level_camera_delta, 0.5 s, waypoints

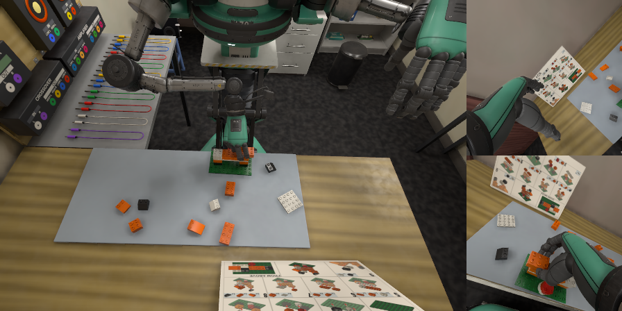R 59 637 412, 20 98 -5, -11 -3 -99, 26, tips 14 25 124, 25 65 125, 6 66 124, -10 43 56, -22 42 51. L 288 254 307, 0 100 0, 28 0 96, 96, tips 15 12 123, 21 -106 124, 4 -106 125, -13 -107 122, -28 -104 102. Base. Camera 739, 2 85 53, 100 -3 0

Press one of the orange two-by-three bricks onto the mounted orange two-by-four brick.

R500509500500503500485t504529490i497486495m500488495r500500500l500500500 L500499501 B500500500
